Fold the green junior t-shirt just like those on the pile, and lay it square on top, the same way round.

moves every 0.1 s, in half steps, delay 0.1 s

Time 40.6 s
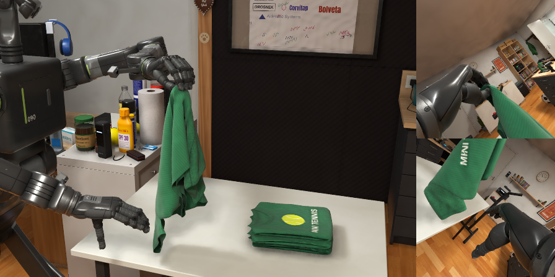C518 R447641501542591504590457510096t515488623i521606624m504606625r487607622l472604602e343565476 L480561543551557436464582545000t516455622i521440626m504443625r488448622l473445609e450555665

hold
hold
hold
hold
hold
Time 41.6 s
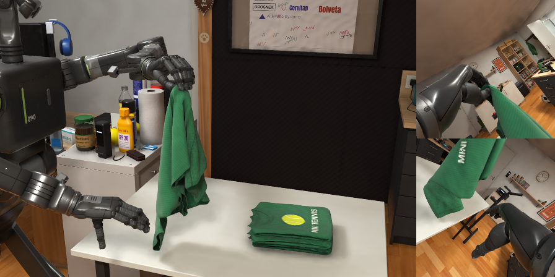C518 R447641501542591504590458510096t515488623i521606624m504606625r487607622l472604602e343565476 L480561543551557436464582545000t516455622i521440626m504443625r488448622l473445609e450555665

hold
hold
hold
hold
hold
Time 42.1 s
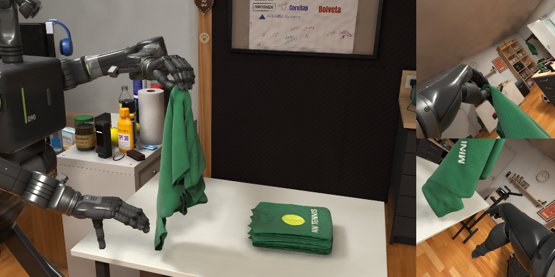C518 R447641501542591504590458510096t515488623i521606624m504606625r487607622l472604602e343565476 L480561543551557436464582545000t516455622i521441626m504443625r488448622l473445609e450555665

hold
hold
hold
hold
hold
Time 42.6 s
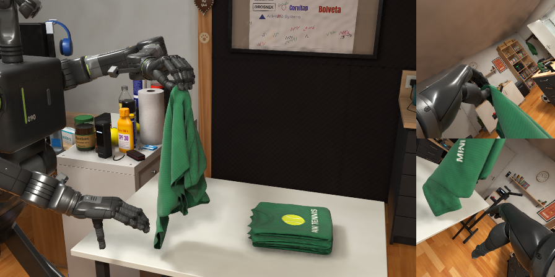C518 R447641501542591504590458510096t515488623i521606624m504606625r487607622l472604602e343565476 L480561543551557436464582545000t516455622i521441626m504443625r488448622l473445609e450555665

hold
hold
hold
hold
hold
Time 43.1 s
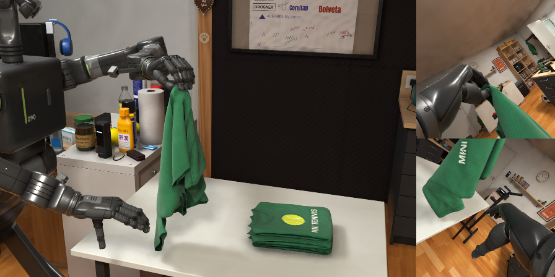C518 R447641501542591504590458510096t515488623i521606624m504606625r487607622l472604602e343565476 L480561543551557436464582545000t516455622i521441626m504443625r488448622l473445609e450555665

hold
hold
hold
hold
hold
hold
